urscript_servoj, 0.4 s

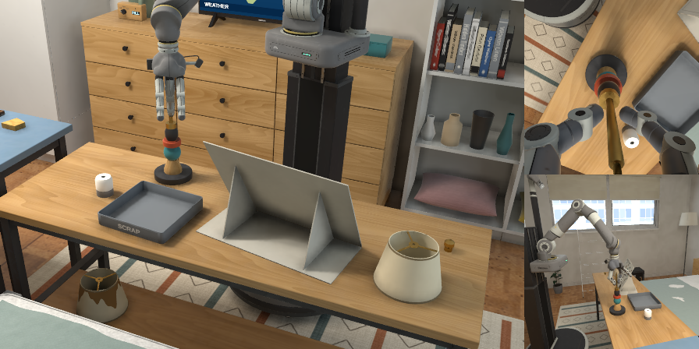R joints -12 41 -34 104 23 52 -100, 577 -124 243, 5 4 -100, 71 70 7, 19, tips 0 -22 175, 30 125 157, 0 20 178, -30 125 157. Torso joints 831. Base. Camera 1821 1106 940, -72 -51 -47, -59 81 3
servoj([-0.2024, 0.7211, -0.5872, 1.8208, 0.3971, 0.8998, -1.7519])
rq_move(223)
set_thumb([0.000, -0.022, 0.175])
set_index([0.030, 0.125, 0.157])
set_middle([0.000, 0.020, 0.178])
set_ring([-0.030, 0.125, 0.157])
set_torso([0.831])
set_base([0.000, 0.000, 0.0000])

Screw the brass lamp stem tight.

servoj([-0.1678, 0.7168, -0.5498, 1.8075, 0.3628, 0.9084, -1.9217])
rq_move(246)
set_thumb([0.000, -0.016, 0.175])
set_index([0.030, 0.124, 0.157])
set_middle([0.000, 0.012, 0.178])
set_ring([-0.030, 0.124, 0.157])
set_base([0.000, 0.000, -0.0002])
